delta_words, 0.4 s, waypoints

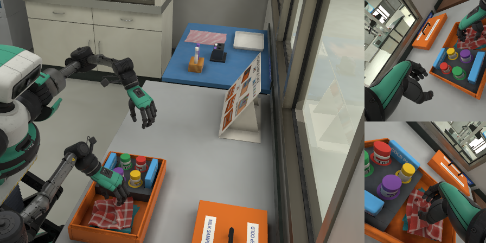R -195 946 945, 0 100 -1, 100 0 -10, 34, tips 15 22 124, 21 71 126, 4 71 125, -12 72 122, -28 74 109. L -129 817 1220, 1 100 0, -73 1 69, 44, tips 15 -17 124, 21 -76 125, 4 -76 125, -12 -77 122, -28 -78 109. Base. Camera 1014, 2 55 83, 100 -4 0

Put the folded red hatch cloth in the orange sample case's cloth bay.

R right 1 down 23 near 1 tipaway 0 close 1t500501500i500500500m500500500r500500500l500500500 L right 0 close 1t500500500r500500500l500500500 B500500500
